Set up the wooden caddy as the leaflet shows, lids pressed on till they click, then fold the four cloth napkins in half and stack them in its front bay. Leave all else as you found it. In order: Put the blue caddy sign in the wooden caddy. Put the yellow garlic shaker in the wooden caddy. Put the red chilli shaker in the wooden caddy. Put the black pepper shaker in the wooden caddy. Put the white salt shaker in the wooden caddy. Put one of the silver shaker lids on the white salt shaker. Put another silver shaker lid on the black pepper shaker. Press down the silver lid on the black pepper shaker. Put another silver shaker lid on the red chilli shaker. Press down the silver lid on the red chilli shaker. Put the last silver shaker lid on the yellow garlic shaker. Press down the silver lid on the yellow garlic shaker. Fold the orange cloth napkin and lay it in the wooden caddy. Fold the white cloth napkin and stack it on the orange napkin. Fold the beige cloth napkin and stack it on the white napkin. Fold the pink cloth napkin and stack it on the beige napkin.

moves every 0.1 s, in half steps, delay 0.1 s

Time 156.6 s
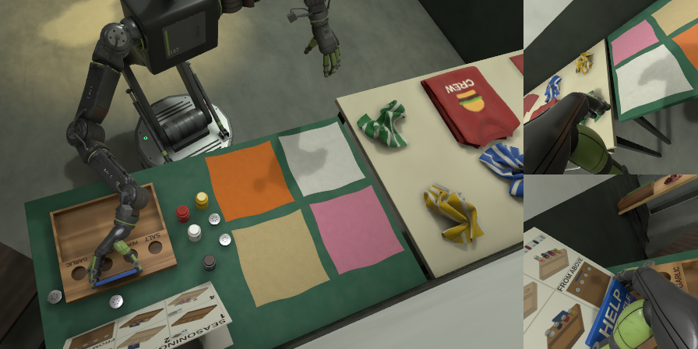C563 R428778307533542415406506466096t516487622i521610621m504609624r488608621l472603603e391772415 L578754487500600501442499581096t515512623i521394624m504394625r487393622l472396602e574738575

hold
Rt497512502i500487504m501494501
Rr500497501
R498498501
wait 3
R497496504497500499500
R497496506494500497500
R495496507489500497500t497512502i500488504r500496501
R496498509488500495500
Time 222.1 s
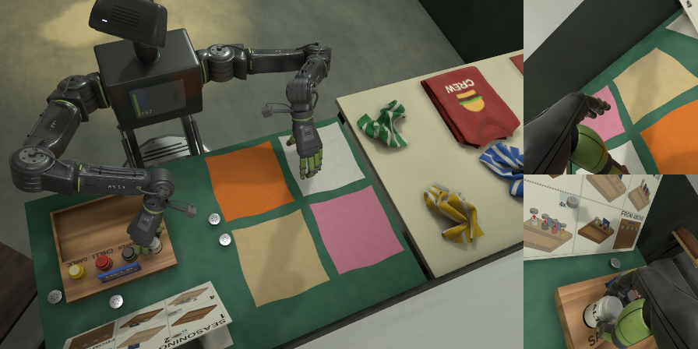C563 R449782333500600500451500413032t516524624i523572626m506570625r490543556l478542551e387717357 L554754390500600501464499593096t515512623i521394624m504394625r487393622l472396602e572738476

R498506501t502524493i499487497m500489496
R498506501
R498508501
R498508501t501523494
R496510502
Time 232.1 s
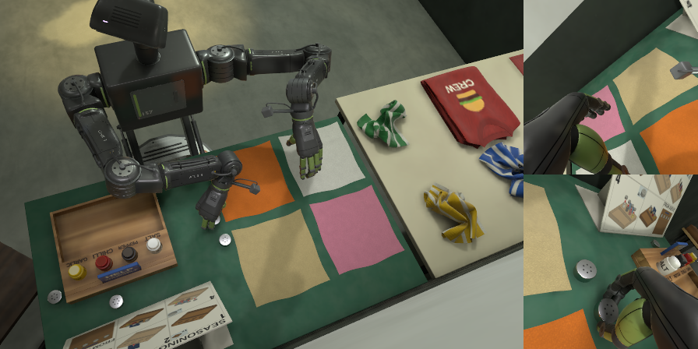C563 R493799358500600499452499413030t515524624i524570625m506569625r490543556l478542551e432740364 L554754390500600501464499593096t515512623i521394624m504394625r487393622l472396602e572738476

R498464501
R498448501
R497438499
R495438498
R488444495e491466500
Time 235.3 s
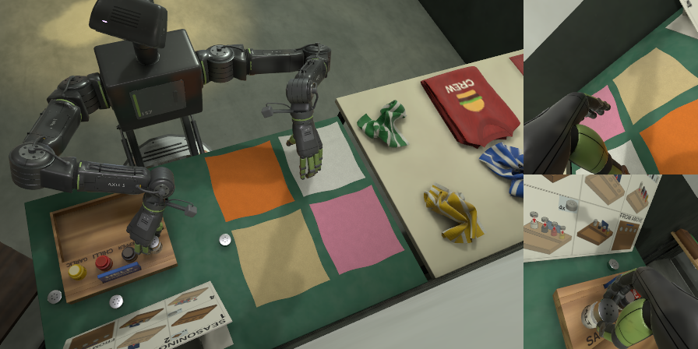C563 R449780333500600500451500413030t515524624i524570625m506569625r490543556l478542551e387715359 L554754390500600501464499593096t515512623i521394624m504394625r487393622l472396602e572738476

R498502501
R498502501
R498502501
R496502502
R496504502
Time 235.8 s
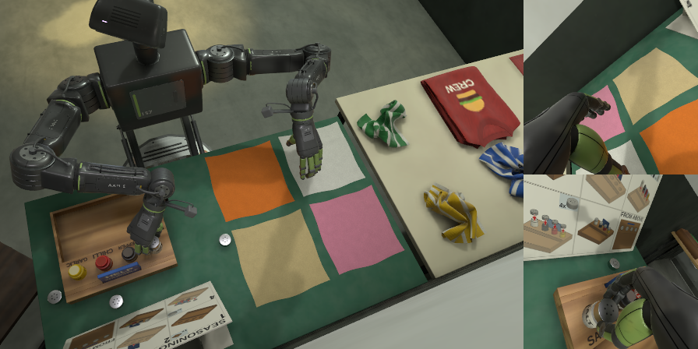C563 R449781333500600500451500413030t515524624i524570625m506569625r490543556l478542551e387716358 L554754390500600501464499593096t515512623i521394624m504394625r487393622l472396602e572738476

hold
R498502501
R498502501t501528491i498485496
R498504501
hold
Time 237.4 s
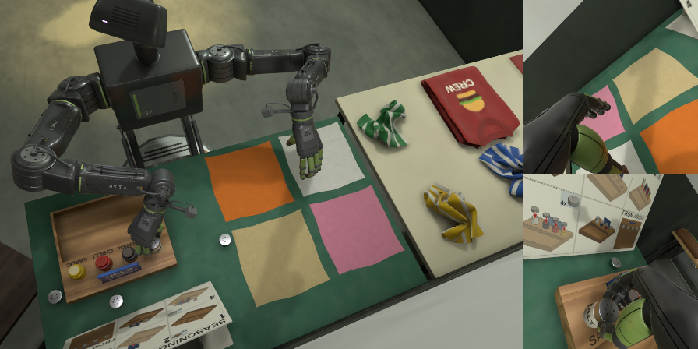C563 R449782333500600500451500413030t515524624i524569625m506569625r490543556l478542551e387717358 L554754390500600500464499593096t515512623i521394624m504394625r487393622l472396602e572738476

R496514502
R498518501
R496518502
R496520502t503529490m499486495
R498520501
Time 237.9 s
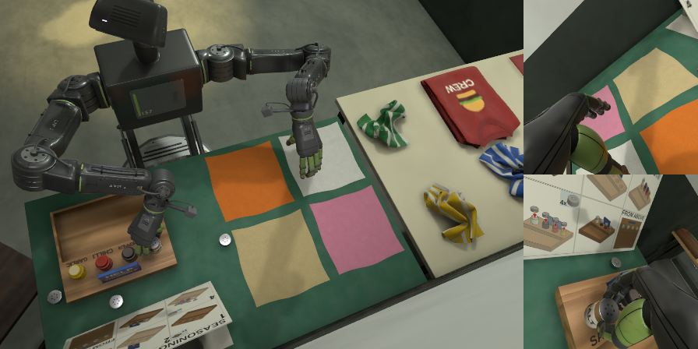C563 R449783333500600499451499413030t515524624i524569625m506569624r490543556l478542551e387717358 L554754390500600500464500593096t515512623i521394624m504394625r487393622l472396602e572738476

R496522502t503530489i498485496
Rt503531489m500486495
R496522502i498484496m500485495
Rt504532489
R496522500
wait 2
R496518502
R496514502
R497510499t503531489m500486495
R496508500
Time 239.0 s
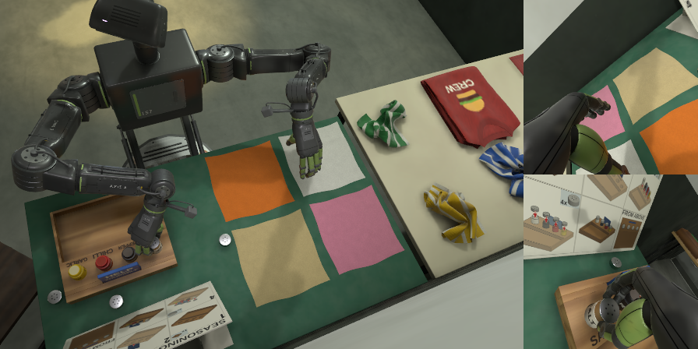C563 R449783333500600499451499413030t515524624i525569625m506569624r490543556l478542551e387718358 L554754390500600500464500593096t515512623i521394624m504394625r487393622l472396602e572738476

R496504502t503530490i497486496
R496502502
hold
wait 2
R498500501
R498496501
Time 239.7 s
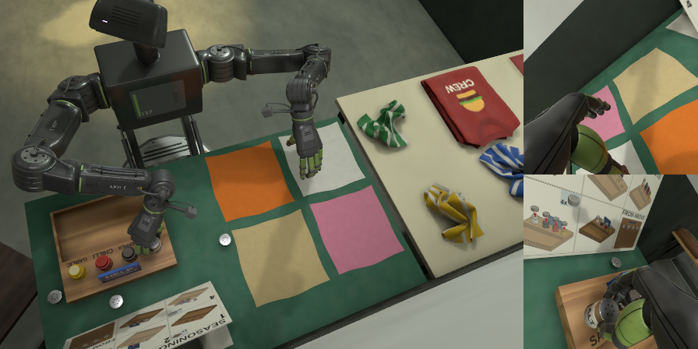C563 R449783333500600500451500413030t515524624i524569625m506569624r490543556l478542551e387717358 L554754390500600501464499593096t515512623i521394624m504394625r487393622l472396602e572738476

R496492502
R496490502
R498490501
hold
hold
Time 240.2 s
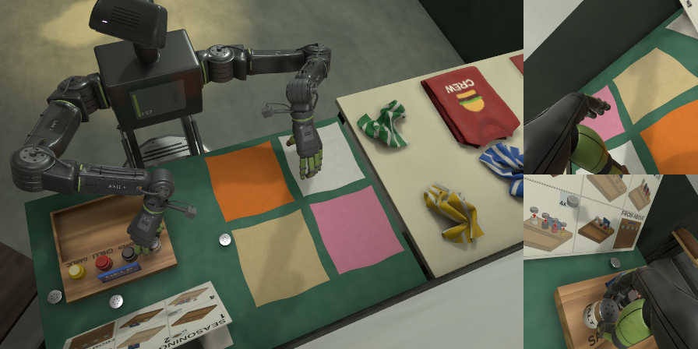C563 R449782333500600500451500413030t515524624i524569625m506569624r490543556l478542551e387717358 L554754390500600501464499593096t515512623i521394624m504394625r487393622l472396602e572738476

hold
R498502501
R496504502
R496504502
R498502501
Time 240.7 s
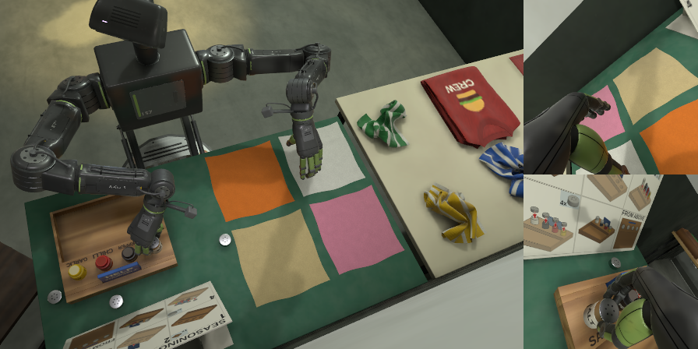C563 R449783333500600500451500413030t515524624i524569625m506569624r490543556l478542551e387717358 L554754390500600501464499593096t515512623i521394624m504394625r487393622l472396602e572738476

hold
hold
R496498502
hold
Rt502523493i499489497m500489496
Rt500508498i500496499m500496499
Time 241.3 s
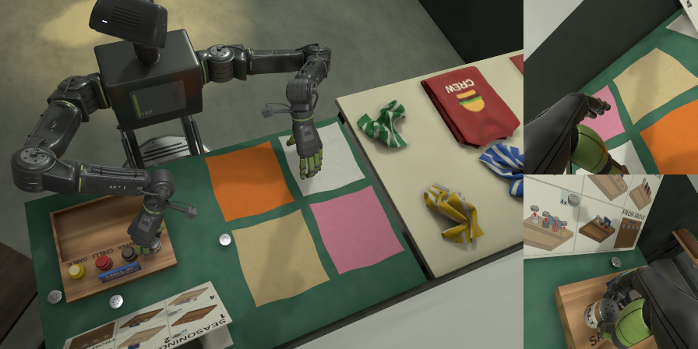C563 R449783333500600500451500413030t515524624i524569625m505569624r490543556l478542551e387717358 L554754390500600501464499593096t515512623i521394624m504394625r487393622l472396602e572738476

Rt500499500i500501500m500501500
Rt500497500i499503500m500503500
Rt500496500i499505500m500505500
Rt500492500i499509500m500509500r500498504l501499504
Ri500506500m501506500l500499503
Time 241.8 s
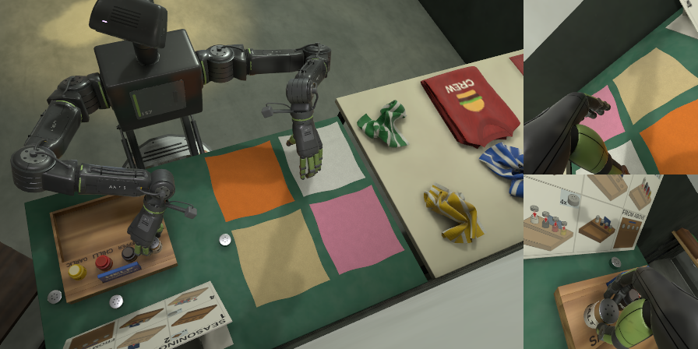C563 R449783333500600500451500413039t515520624i524574625m505574625r490543556l478542551e387717358 L554754390500600501464499593096t515512623i521394624m504394625r487393622l472396602e572738476

Rt500496500i500503500r500498507l501498506
Rr500499504l500500503
Rt501501500m500500501r500500504l500500503
Rr500500502l500500502
Rr500500502
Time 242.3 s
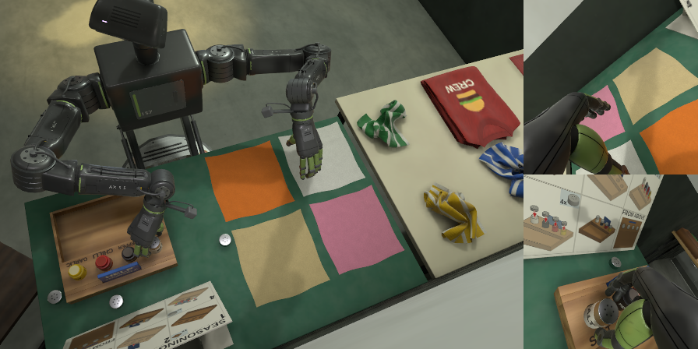C563 R449783333500600500451500413048t515515624i523579625m506578625r490541564l478540558e387717358 L554754390500600501464499593096t515512623i521394624m504394625r487393622l472396602e572738476

Rr500500502
R498496501l501500501
R498480501r500499501
R500462500t500499500m500501500
R505462502499498498500l500499501
R518474504
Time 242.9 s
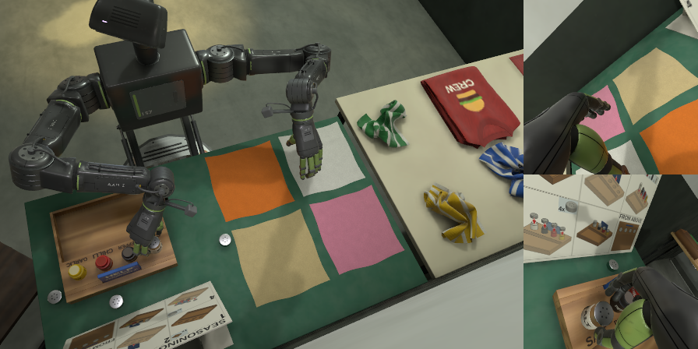C563 R450776333500600500452500412049t515515624i523579625m506579626r490540566l478539560e387715359 L554754390500600501464499593096t515512623i521394624m504394625r487393622l472396602e572738476

R548486508e549490502
R575494511e580494504
R587498513e588502506
R588500515e590508510
R583502514e586510514
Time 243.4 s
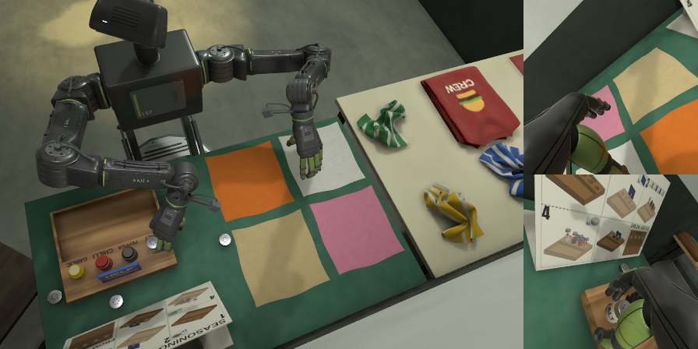C563 R472776337500600500452500412049t515515624i523579625m506579626r490540566l478539560e406715360 L554754390500600501464499593096t515512623i521394624m504394625r487393622l472396602e572738476

R580508513
R579514511
R579518511
R571522513497500499500e570550516
R562528514e561566512
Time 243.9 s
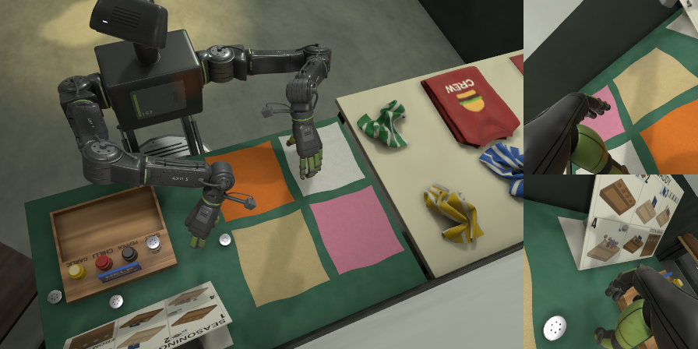C563 R494781340500600500452500412049t515515624i523579625m506579626r490540566l478539560e428723365 L554754390500600500464499593096t515512623i521394624m504394625r487393622l472396602e572738476

R549538510e550566511
R537544509e539558513
R524540510e528550510
R516534507e518538508
R506518503e512524505
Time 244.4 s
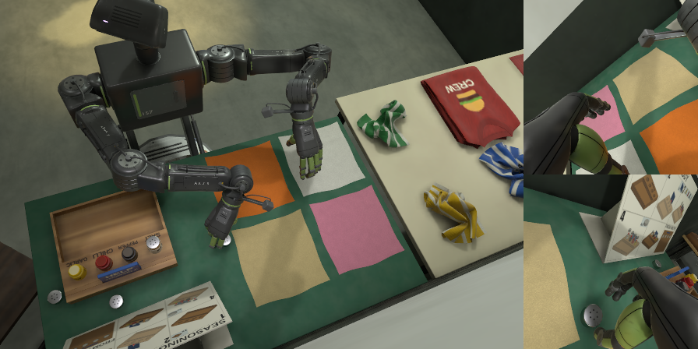C563 R502791342500600500451500413049t515515624i523579625m506579626r490540566l478539560e437737368 L554754390500600501464499593096t515512623i521394624m504394625r487393622l472396602e572738476

Re504506503
R496498502
hold
Rt500501500m500499500
R498500501500494500500
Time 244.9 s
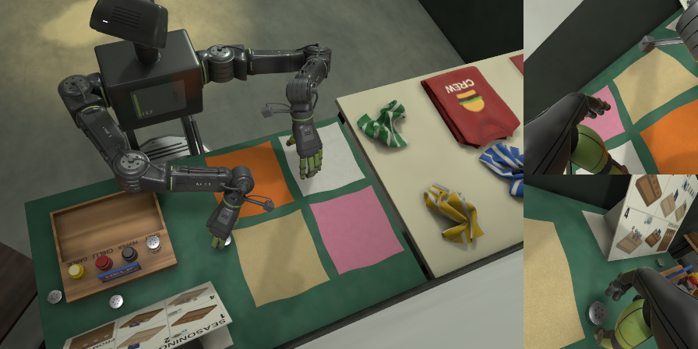C563 R502792342500600500452500412049t515515624i523579625m506579626r490540566l478539560e438738368 L554754390500600501464499593096t515512623i521394624m504394625r487393622l472396602e572738476

R497502499500488500500
R496504500500482500500
R496506502502480499500
R498508501502478499500e482514487
R498508501500476500500e479520487
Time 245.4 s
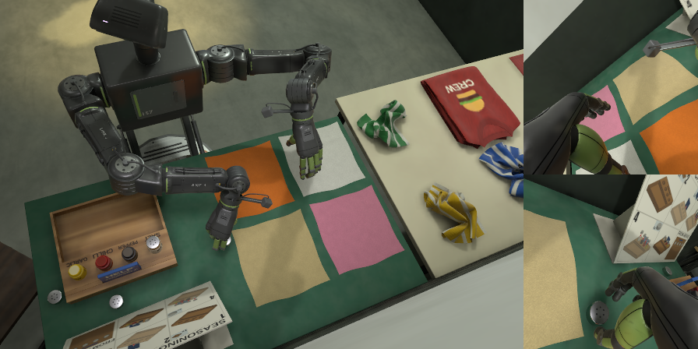C563 R502794342500600500469500405048t515515624i523579625m506578626r490540566l478539560e433739365 L554754390500600501464499593096t515512623i521394624m504394625r487393622l472396602e572738476

R497508499500480500500e483516489
R498510501500484500500
R498510501500486500500
R496510502
R496508502
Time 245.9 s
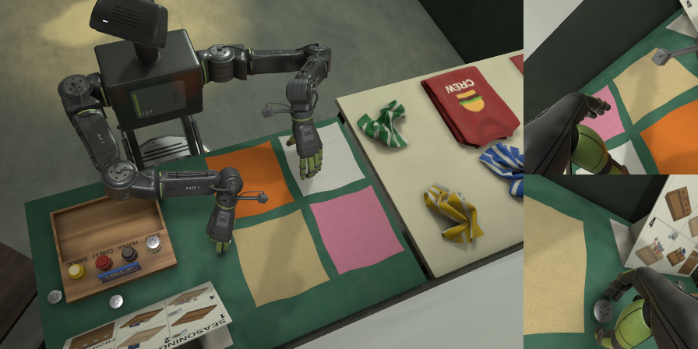C563 R502797342500600500481500402048t515515624i523579625m506578626r490540566l478539560e430742363 L554754390500600501464499593096t515512623i521394624m504394625r487393622l472396602e572738476

R498508501
R498508501
R498508501
R498506501
hold
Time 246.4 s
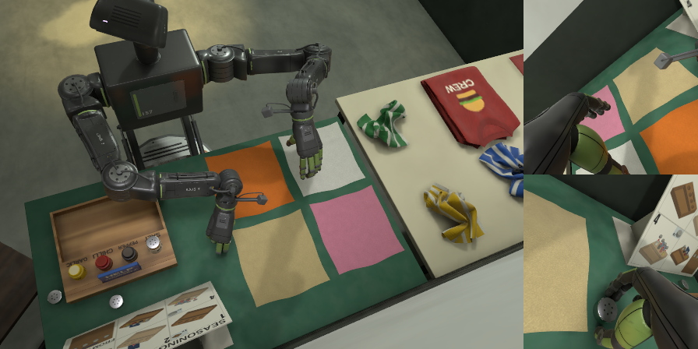C563 R502800342500600500480500402048t515515624i523579625m506578626r490540566l478539560e430744363 L554754390500600501464499593096t515512623i521394624m504394625r487393622l472396602e572738476

hold
Rt500502500i500498500m500497500
Rt500512500i500488500m500488500
Rm500488500
Rt500510500i500493500m500494500
Rt500501500i500499500m500498499
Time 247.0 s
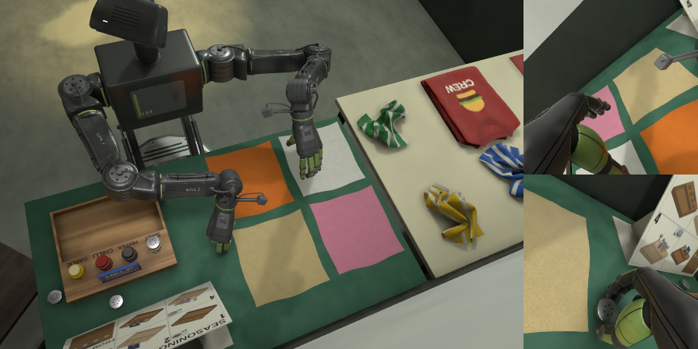C563 R502800342500600500480500402033t515522625i524570626m506569626r490540566l478539560e430744363 L554754390500600501464499593096t515512623i521394624m504394625r487393622l472396602e572738476

Rt501516496i499492498m500492497r500501498l501501498
Rt503529490i498485496m499485494r500500497
Rt504535487i498483495m499483493l501501497
Rt503532488r500500497
Rt503533488i498480494m500481493r500500497l501500498
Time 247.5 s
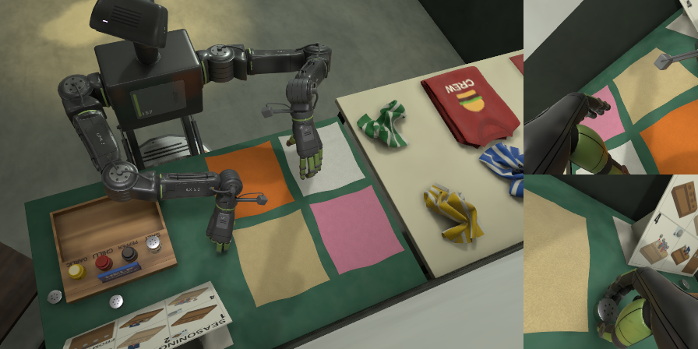C563 R502800342500600500480500402030t515525624i524570626m506569625r490540563l479540557e430744363 L554754390500600501464499593096t515512623i521394624m504394625r487393622l472396602e572738476

Rt503531489i497481494m500482493r500500497l500500498
Rt503530490i497482495m500483494r500500497l500500498
Rt502528491i497484496m500485495l500500498
Rt502524492i498486496m500487495r500501497l500501498
R496486502t502522493i498487496m500487495l500501498
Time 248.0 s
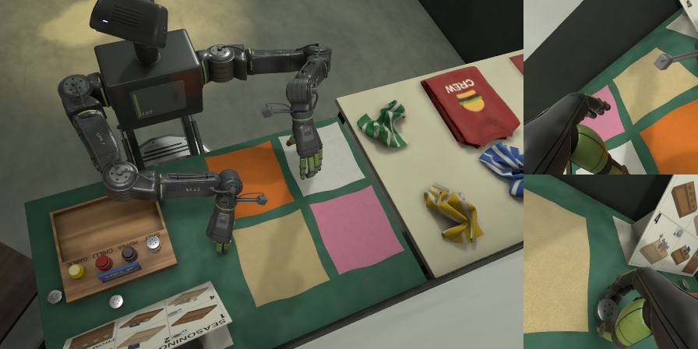C563 R502800342500600500480500402030t515524624i524570626m506569626r490540559l479540554e430744363 L554754390500600501464499593096t515512623i521394624m504394625r487393622l472396602e572738476

R496468502t502521494i498487497m500488496r500501498l500501498
R498452501t502523494r500501499l500501498
R497442499t502526492i498487496m499487495r500501499
R488440500500502500500r500501499
R476446497500508500500r500501499
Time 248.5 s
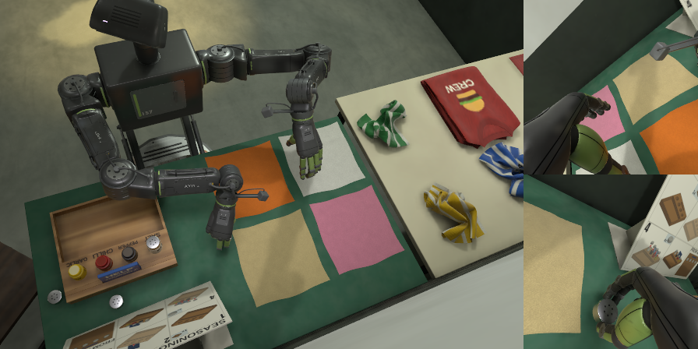C563 R502789342500600500480500402030t515523624i524569625m506568626r490542557l478542551e429738363 L554754390500600501464499593096t515512623i521394624m504394625r487393622l472396602e572738476

R456450495500512500500t503528491i498486496m500486495r500501499e469470490
R436454492500512500500t503530490i498485496m500485494e455462484
R421460489500512500500i498484496e438448484
R414466488500514500500e431442488
R414474488500514500500t503529491e432458489
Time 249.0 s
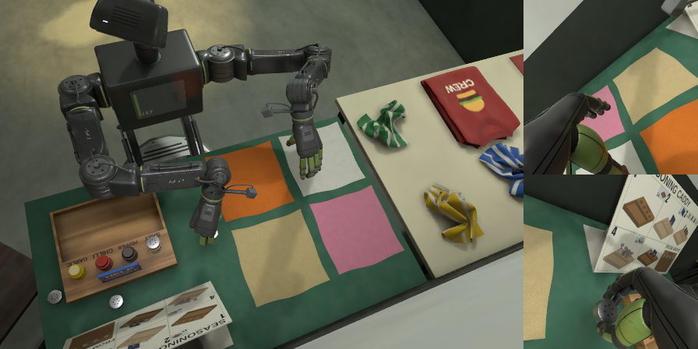C563 R484777339501600500469500405030t515523624i524569626m506568625r490543556l478542551e415726359 L554754390500600501464499593096t515512623i521394624m504394625r487393622l472396602e572738476

R418482488500512500500e438472491
R423488488501512502500t503527492i498486496m500487495e439466497
R423488488501512502500e441456505
R423492488500510500500t502525492i498487496e439466506
R422492486500510500500t502525493m500488496e435484502
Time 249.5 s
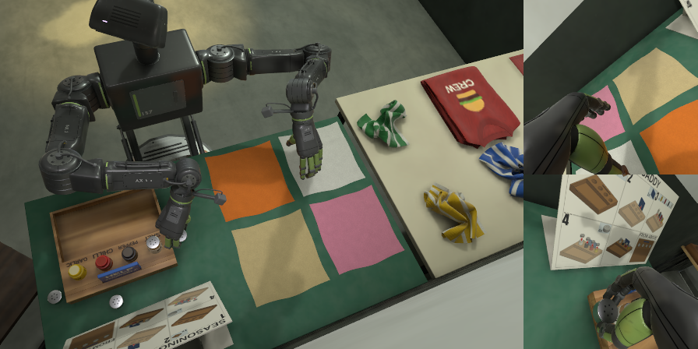C563 R465774336500600499459500409030t515523624i524569626m506568625r490543556l478542551e397717358 L554754390500600501464499593096t515512623i521394624m504394625r487393622l472396602e572738476

R422494483500510500500e436496501
R421496482501512502500t503526492
R418500479
R416502476500502500500
R421506477t503527492i498486496m500487495
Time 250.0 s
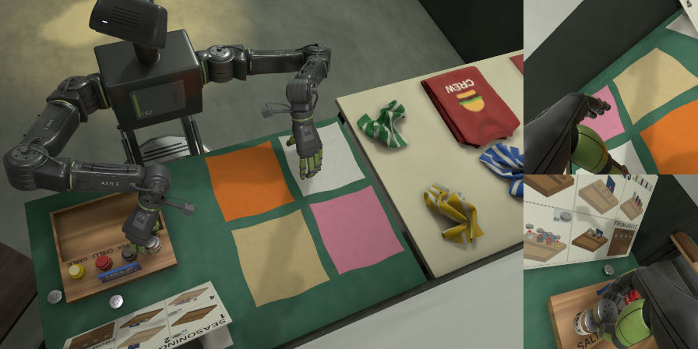C563 R443773330500600500452500412030t515523624i524569625m506568626r490543556l478542551e377718359 L554754390500600501464499593096t515512623i521394624m504394625r487393622l472396602e572738476

R435508481
R461514487e467506507
R484522495
R496516500
hold
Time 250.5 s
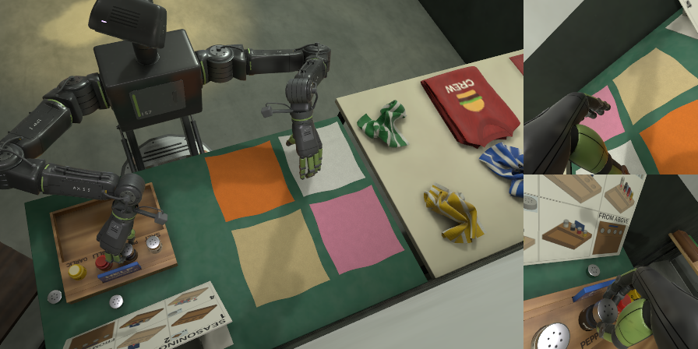C563 R432778326500600500452500412030t515523624i524569625m506568626r490543556l478542551e368720360 L554754390500600501464499593096t515512623i521394624m504394625r487393622l472396602e572738476

hold
hold
R499498503
R501502502
R498504501
R498506501
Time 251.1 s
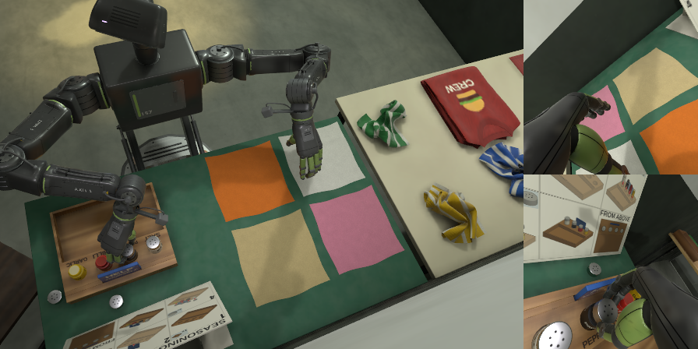C563 R432779326500600499452500412030t515523624i524569625m506568626r490543556l478542551e369721360 L554754390500600501464499593096t515512623i521394624m504394625r487393622l472396602e572738476

R496506502
R497504504
R499502503
R498502501
R498502501
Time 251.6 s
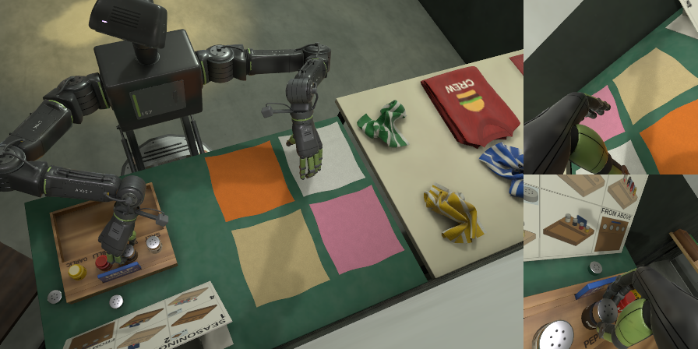C563 R432780326500600499452500412030t515523624i524569625m506568626r490543556l478542551e369721360 L554754390500600501464499593096t515512623i521394624m504394625r487393622l472396602e572738476

R498502501
R498502501
R498502501
R496502502
R496502502
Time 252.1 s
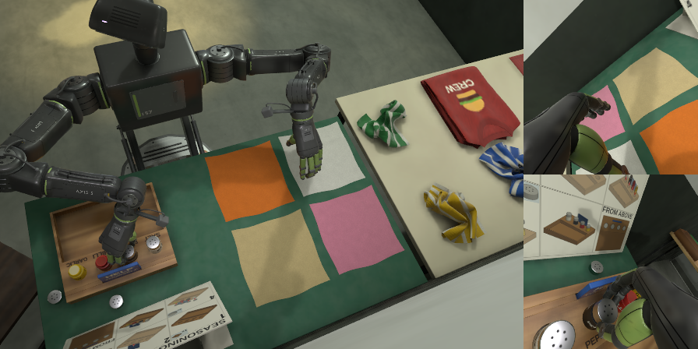C563 R432781326500600500452500412030t515523624i524569625m506568626r490543556l478542551e369722359 L554754390500600501464499593096t515512623i521394624m504394625r487393622l472396602e572738476

R498504501
R498504501
R498502501
R499502503
R499504503
R496506502
hold
